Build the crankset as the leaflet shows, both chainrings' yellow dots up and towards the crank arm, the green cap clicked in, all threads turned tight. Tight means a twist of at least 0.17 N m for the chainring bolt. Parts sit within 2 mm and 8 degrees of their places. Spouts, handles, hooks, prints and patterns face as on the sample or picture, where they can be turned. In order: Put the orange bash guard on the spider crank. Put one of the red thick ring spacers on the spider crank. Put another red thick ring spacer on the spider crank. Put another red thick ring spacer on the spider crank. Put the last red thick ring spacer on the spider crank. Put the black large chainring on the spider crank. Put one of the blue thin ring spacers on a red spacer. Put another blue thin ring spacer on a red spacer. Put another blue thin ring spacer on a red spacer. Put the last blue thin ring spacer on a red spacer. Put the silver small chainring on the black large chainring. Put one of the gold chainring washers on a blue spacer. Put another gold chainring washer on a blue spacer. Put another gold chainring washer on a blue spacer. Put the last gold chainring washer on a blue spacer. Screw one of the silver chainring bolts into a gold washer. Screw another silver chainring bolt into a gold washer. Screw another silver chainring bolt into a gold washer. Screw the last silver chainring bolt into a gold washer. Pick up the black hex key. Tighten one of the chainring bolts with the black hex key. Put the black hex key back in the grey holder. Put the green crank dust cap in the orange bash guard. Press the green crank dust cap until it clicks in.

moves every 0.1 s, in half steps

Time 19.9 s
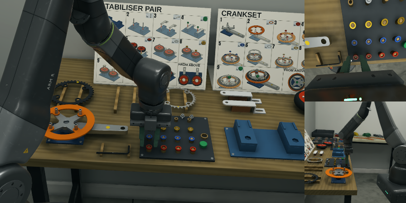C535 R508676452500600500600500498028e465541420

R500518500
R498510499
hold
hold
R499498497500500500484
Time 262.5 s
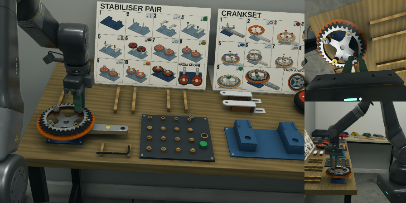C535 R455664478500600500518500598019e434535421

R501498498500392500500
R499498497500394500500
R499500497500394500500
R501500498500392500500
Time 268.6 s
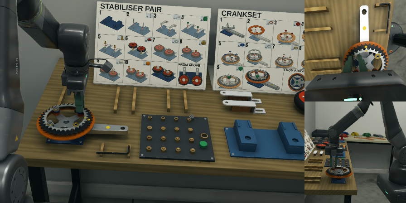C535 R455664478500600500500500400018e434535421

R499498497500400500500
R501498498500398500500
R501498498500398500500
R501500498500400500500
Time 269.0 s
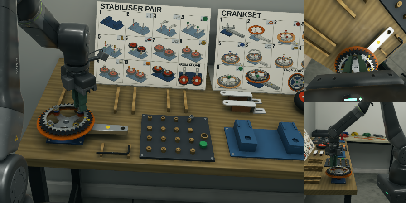C535 R455664478500600500576500435018e434535421

R499500497500400500500
R498498499500398500500
R498498499500398500500
R501498498500400500500
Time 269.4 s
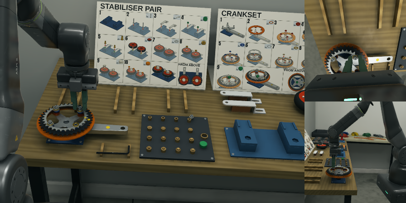C535 R455664478500600500600500507018e434535421

R501500498500400500500
R499500497502398501500
R499498497502398501500
R501498498500400500500
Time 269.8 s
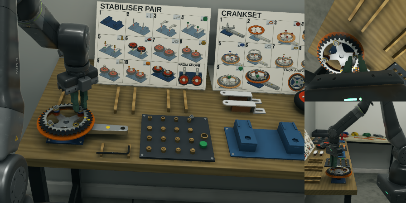C535 R455664478500600500566500575018e434535421

R501498498501400498500
R501498498501398498500
R499498497500398500500
R498500499500398500500
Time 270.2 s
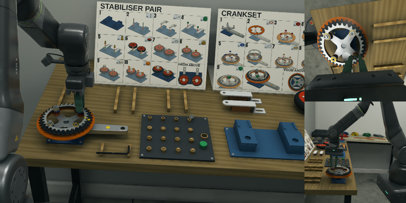C535 R455664478500600500495500600018e434535421

R501500498500406500500
R501498498500442500500
hold
hold
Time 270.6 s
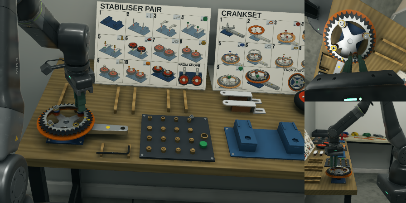C535 R455664478500600500452500588018e434535421

R499500497500500500482
hold
hold
hold
hold
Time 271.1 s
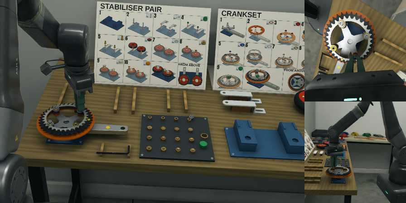C535 R455664478500600500452500587009e434535421

hold
R499498497500508500500
R499498497500544500500
R499498497500580500500
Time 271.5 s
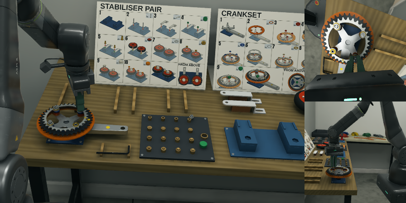C535 R455664478500600500473500596009e434535421

R501498498500596500500
R501498498500600500500
R501498498500602500500
R501498498500602500500
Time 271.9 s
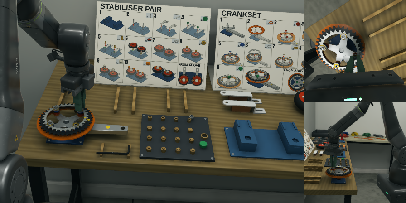C535 R455664478500600500547500588009e434535421

R499498497500602500500
R499498497500600500500
R501498498500600500500
R501498498500602500500
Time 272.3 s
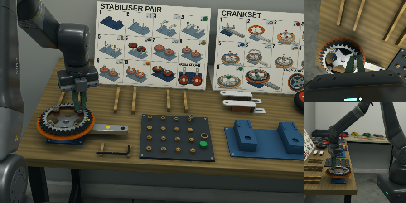C535 R455664478500600500595500530009e434535421

R501498498500602500500
R501498498500600500500
R501498498500600500500
R501498498500602500500
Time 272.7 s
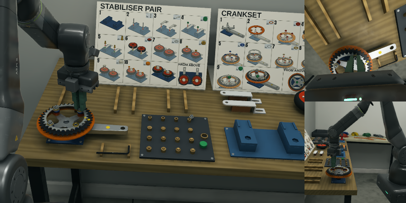C535 R455664478500600500589500455009e434535421

R501498498500602500500
R501498498500600500500
R501498498500600500500
R501498498500602500500
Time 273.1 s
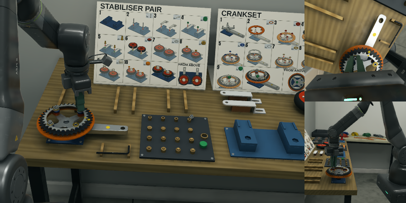C535 R455664478500600500541500409009e434535421

R501498498500602500500
R501498498500600500500
R501498498500600500500
R501498498500602500500
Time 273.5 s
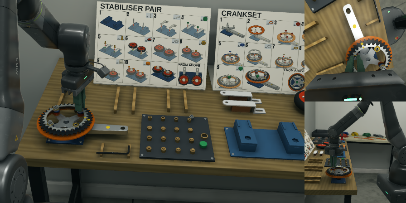C535 R455664478500600500457500410009e434535421

R501498498500602500500
R501498498500602500500
R499498497500602500500
R499498497501594498510
